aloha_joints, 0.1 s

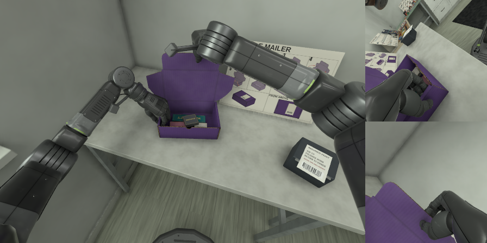R joints 91 20 -74 90 28 -72 59, 656 -18 279, 49 0 -87, 86 16 49, 0, tips 15 38 123, 18 51 125, 4 51 123, -13 50 122, -28 52 110. L joints 58 26 -40 77 83 -90 -73, 534 122 62, 15 -5 -99, 26 97 -1, 5, tips 15 -37 124, 21 -59 125, 4 -55 125, -13 -52 122, -28 -54 109. Torso joints 257. Base. Head 3 44. Camera 111 5 544, 67 4 -75, 5 -100 0
[1.016, 0.459, -0.698, 1.345, 1.455, -1.563, -1.276, 0.06, 0.015, -0.037, 0.124, 0.021, -0.059, 0.125, 0.004, -0.055, 0.125, -0.013, -0.052, 0.122, -0.028, -0.054, 0.109, 1.589, 0.348, -1.291, 1.562, 0.494, -1.262, 1.038, 0.00, 0.015, 0.038, 0.123, 0.018, 0.051, 0.125, 0.004, 0.051, 0.123, -0.013, 0.050, 0.122, -0.028, 0.052, 0.110, 0.257, 0.000, 0.000, 0.000, 0.052, 0.768]

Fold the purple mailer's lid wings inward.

[1.015, 0.460, -0.698, 1.348, 1.456, -1.563, -1.276, 0.00, 0.019, -0.071, 0.107, 0.020, -0.040, 0.117, 0.005, -0.046, 0.120, -0.013, -0.051, 0.122, -0.028, -0.053, 0.109, 1.590, 0.350, -1.291, 1.566, 0.487, -1.260, 1.040, 0.00, 0.019, 0.068, 0.108, 0.019, 0.034, 0.117, 0.004, 0.045, 0.120, -0.012, 0.045, 0.120, -0.027, 0.049, 0.109, 0.257, 0.000, 0.000, 0.000, 0.053, 0.768]
